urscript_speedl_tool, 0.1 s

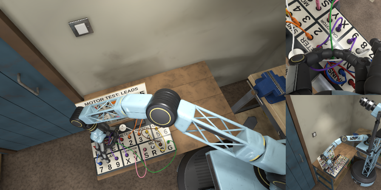R -238 1064 179, 49 80 -35, -48 -9 -87, 0, tips 0 -14 158, 30 102 172, 0 6 162, -30 102 173. Camera 1172, -6 91 42, 100 6 0

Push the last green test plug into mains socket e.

speedl(in_tool([-0.010, 0.001, -0.006, 0.00, 0.00, 0.00]), a=5)
rq_move(255)
set_thumb([0.000, 0.000, 0.000])
set_index([0.000, 0.000, 0.000])
set_middle([0.000, 0.000, 0.000])
set_ring([0.000, 0.000, 0.000])
